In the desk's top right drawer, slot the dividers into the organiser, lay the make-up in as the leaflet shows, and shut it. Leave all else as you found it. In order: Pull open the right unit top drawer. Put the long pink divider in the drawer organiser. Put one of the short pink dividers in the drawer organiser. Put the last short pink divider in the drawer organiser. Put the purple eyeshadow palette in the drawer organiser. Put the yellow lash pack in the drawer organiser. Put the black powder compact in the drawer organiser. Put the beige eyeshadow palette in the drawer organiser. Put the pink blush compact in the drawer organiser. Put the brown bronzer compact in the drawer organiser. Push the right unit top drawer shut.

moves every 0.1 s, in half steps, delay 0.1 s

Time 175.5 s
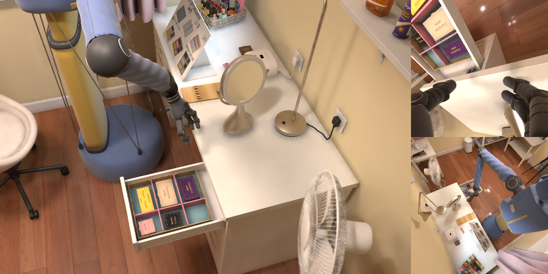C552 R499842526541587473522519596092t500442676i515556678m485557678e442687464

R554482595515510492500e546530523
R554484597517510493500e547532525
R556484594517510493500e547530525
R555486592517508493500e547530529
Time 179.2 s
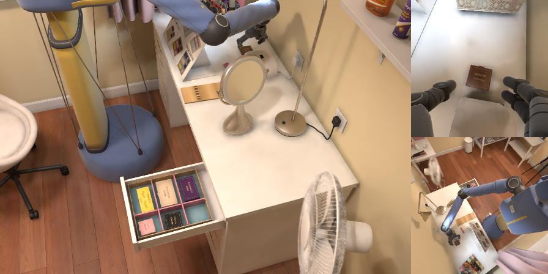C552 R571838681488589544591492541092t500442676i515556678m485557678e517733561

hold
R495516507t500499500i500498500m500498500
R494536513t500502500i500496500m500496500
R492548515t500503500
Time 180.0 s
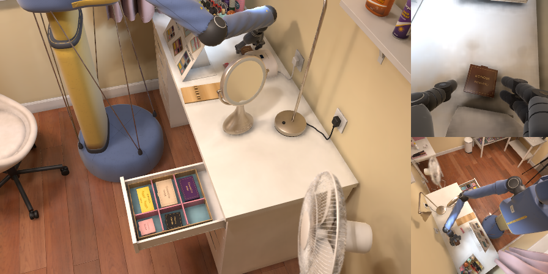C552 R569851684487589544591493542083t500446677i515551678m485552678e515739567

R498520502t500499500i500502500m500501500
R498512500t500499500
hold
Rm500502500
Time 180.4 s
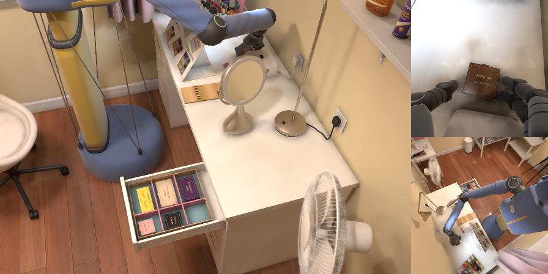C552 R569854685487589544591493541082t500447676i515552678m485551678e515739569

hold
Rt500504500i500496500m500496500
R496502499t500512500i500488500m500488500
R496500499i500488500
Rt500501500i500499500m500499500
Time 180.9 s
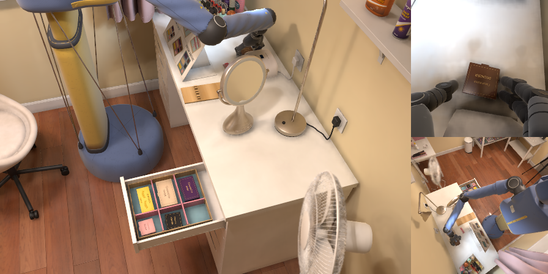C552 R569854685487589543591493541077t500449676i515549678m485549678e515739569

Rt500508499i500494499m500492499
Rt500516497i500488498m500486498
Rt500523495i500482497m500481497
R496496501m500481497
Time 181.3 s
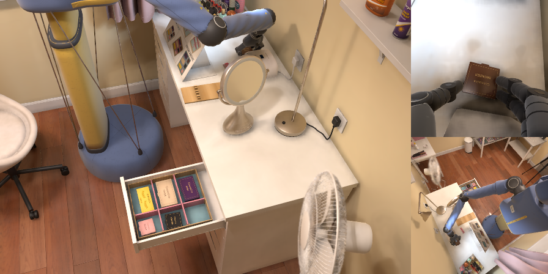C552 R569854684488589544591492541062t500457676i515541678m485544678e514740568

R494472499499496496500t500522495i500482496m500478496
R491444497496490488500
R484414490495486481500t500521495i500487497m500476496
R473398486494486475500i500495500m500473495e508456436
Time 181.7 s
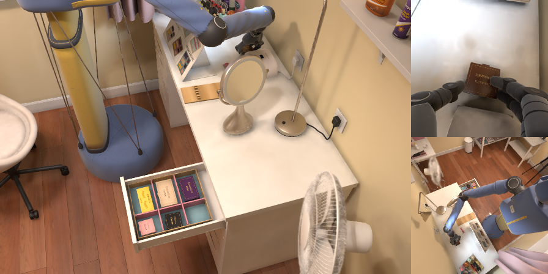C552 R569849684490590542589489544052t500461676i515527675m485546678e515737564

R468394475491486471500e506450426
R464396467491486471500e503452429
R460404456489488471500e497454428
R459410448487488470500
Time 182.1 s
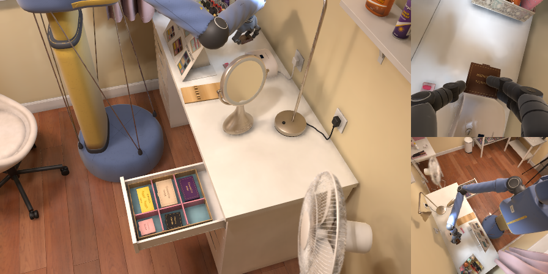C552 R563827678506593537580473554050t500462676i515522674m485546678e516727548

R457424436487488472500
R459436423486490474500
R459450411484490476500
R459464405484490478500e467464420
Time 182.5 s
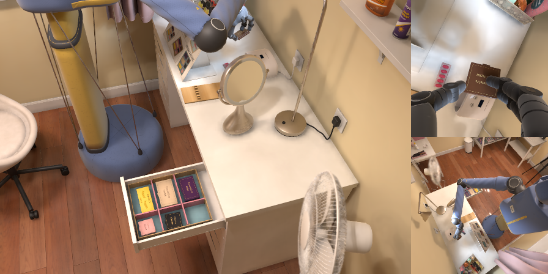C552 R555810663525592529568462563050t500462676i515522675m485546678e512718532

R460478399485490482500e461466419
R463486399483490484500e457472422
R461494397482490487500e451476425
R461500397482490489500e448474429
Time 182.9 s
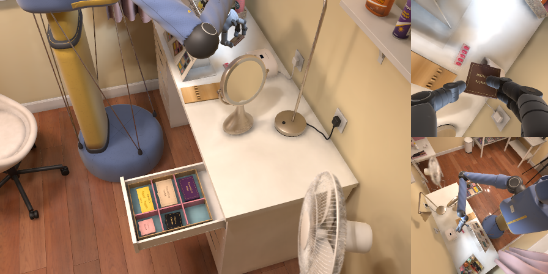C552 R546805641537591522557460572050t500462676i515522675m485546678e504711514

R459504397482492491500
R458508399481492493500
R456510402481490495500
R454512402481490495500
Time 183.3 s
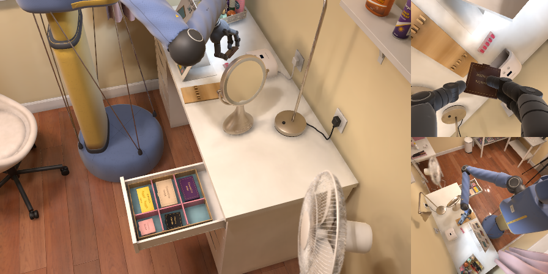C552 R538806618542590513548466581050t500462676i515522675m485546678e493706499

R454514400479490497500e440472439
R454516400480490499500e438468443
R456516404480490501500
R456518404480490501500
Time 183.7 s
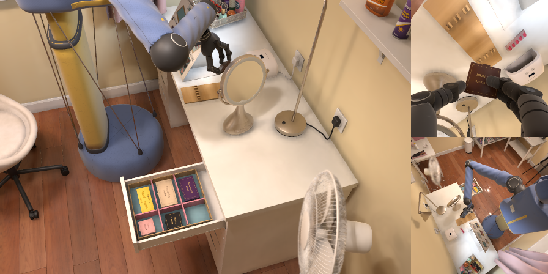C552 R529809596544590503541477588050t500462676i515522674m485546678e480701486

R458520401480490503500
R458520401482488503500
R462520403483488505500
R464520400483488507500
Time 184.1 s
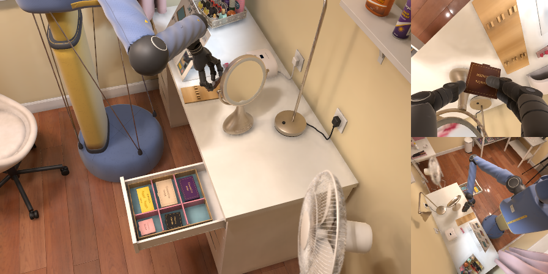C552 R520814574542590494533491594050t500462676i515522674m485546678e465695475

R465522398485488508500
R469524396485488508500e433452462
R471524397487488508500e438450467
R474524401489488510500
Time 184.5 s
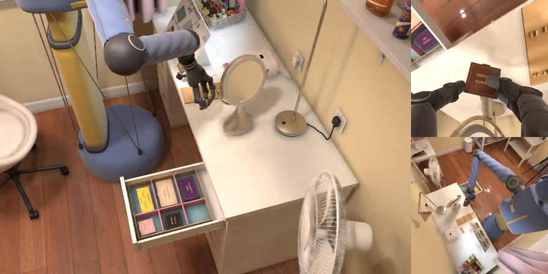C552 R513820551538592487524504597050t500462676i515522674m485546678e451686467

R475524397492488511500
R479526396491486509500
R481526396493486509500
R481526396496486511500
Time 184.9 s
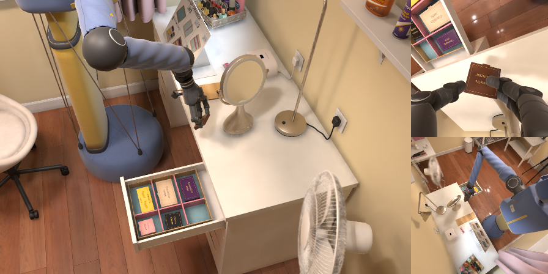C552 R508827528533593483514513598050t500462676i515522674m485546678e439678461

R485526395497484509500
R487528397499484508500
R489528394501484508500
R489528394503482508500
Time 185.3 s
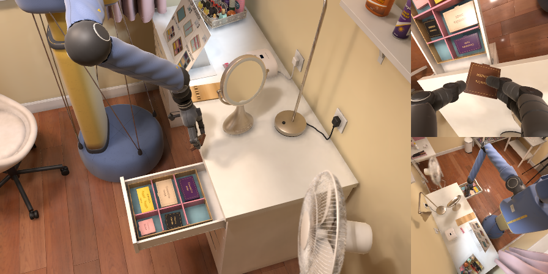C552 R505834505528595485501516599050t500462676i515522674m485546678e430671459

R489530394505480505500
R493532396507480505500
R493534396507480505500
R495534395509480503500
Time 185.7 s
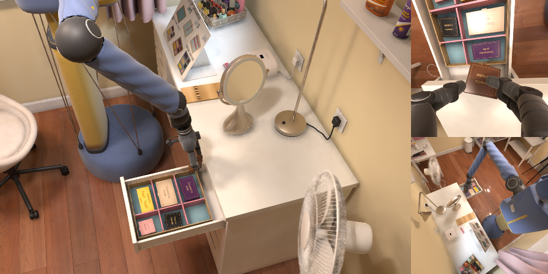C552 R504842481524597492486511598050t500462676i515522674m485546678e426668458

R496538397508478501500
R496544401508478499500
R498554409508476497500
R498558421505476495500
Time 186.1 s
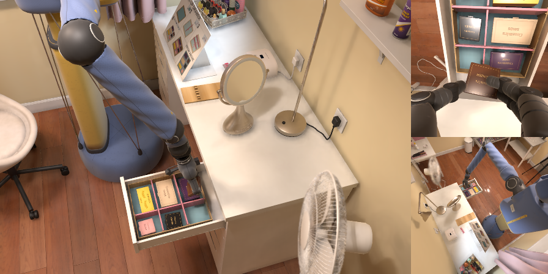C552 R504851459523597503470505595050t500462676i515522674m485546678e428671458

R496552450501480496500e537556514
R498540474497486496500e537544514
R501520492495492497500e524528510
Re509518505
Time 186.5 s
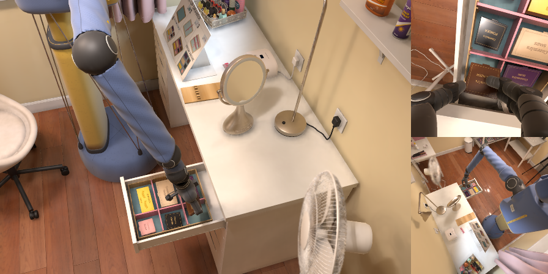C552 R504863446525596509455503589050t500462676i515522674m485546678e434680461

hold
hold
R500516502499500504500
R502538502497502509500
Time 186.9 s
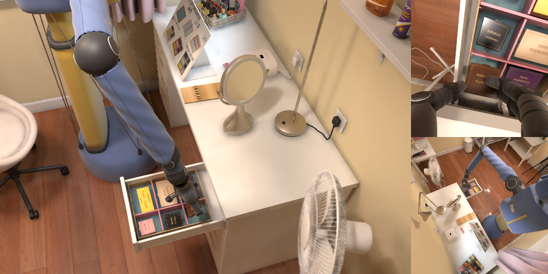C552 R504864446525596508454504589050t500462676i515522674m485546678e434681461

R505550503496502511500
R505550503494502513500
R503544504496502511500
R501534504497500507500
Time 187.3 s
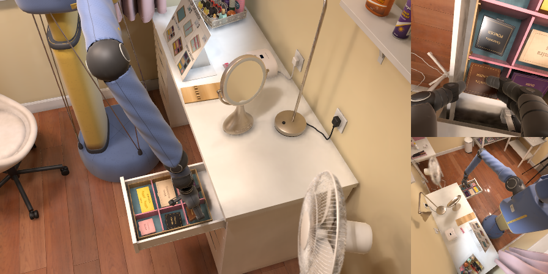C552 R505875446518598506455503589050t500462676i515522674m485546678e441691464

R498524502497500505500
R499516504
R498506500
hold
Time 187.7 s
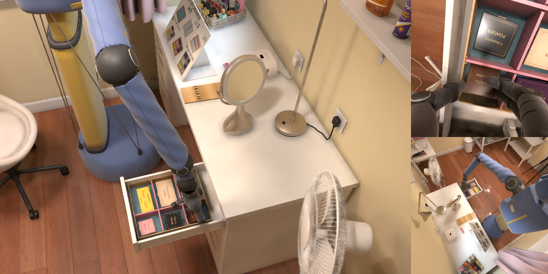C552 R505881447514599504455502589050t500462676i515522674m485546678e445697467

hold
Rt500514497m500478496
Rt500505499m500493499
Rt500499500i500501500m500501500
Rt500498500i500502500m500502500
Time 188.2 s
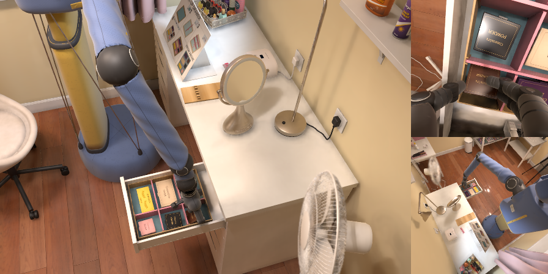C552 R505882446514599504455503589050t500461676i515522674m485547678e445697467

Rt500497500i500504500m500503500
Rt500496500i500505500m500503500
Rt500490501i500520503m500508500
Rt500489501i500521503m500505500
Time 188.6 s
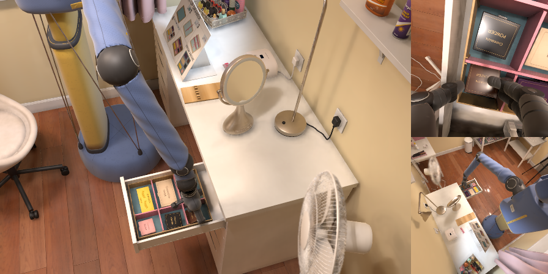C552 R505882447514599504455503589057t500458676i515525675m485550678e445697467

Rt500490501i500518503
Ri500509501
Rt500492500m500506500
Rt500492500i500502500m500507500
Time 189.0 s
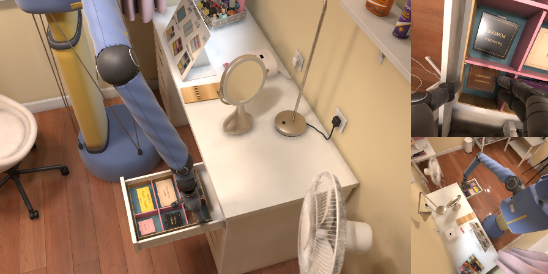C552 R504882447514599504455503589073t500452677i515546678m485550678e445697467

Rt500491500m500508500
hold
Rt500490500m500509500
R500492498m500510500
R494474499498500498500t500490500m500511499
R485452496491500497500t500490500m500511499
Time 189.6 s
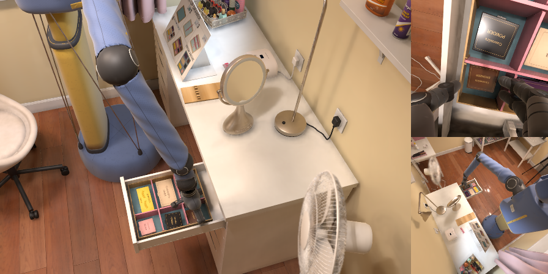C552 R504881447514599504455503589077t500450676i515548678m485552678e445697467

R460436492483500497500m500504500
R438432490477502498500t500495500m500494500
R417442489475502498500t500505500m500490501
R409454488473502498500t500508500m500489500
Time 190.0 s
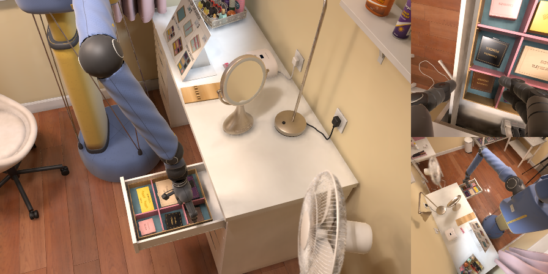C552 R495869445516598490456516589088t500442676i515548678m485557678e436684462

R405464487474502500500
R403470487476500502500t500504500
R401474488478500503500
R401474488480500503500
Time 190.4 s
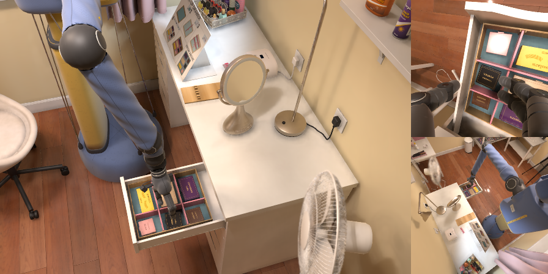C552 R474861441516595472457532584076t500450676i515548678m485548678e427674458

R401476490484498503500
R397478490488498502500
R397484490492498501500
R399488488498498498500
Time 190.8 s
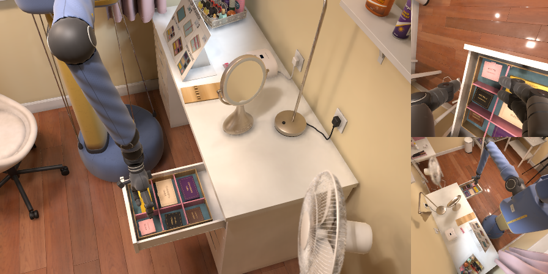C552 R452857438514591462455540580075t500450677i515548678m485548678e422668457

R397498488501496494500
R398512484502496489500
R406532481502498486500
R420550480501498482500e522592511
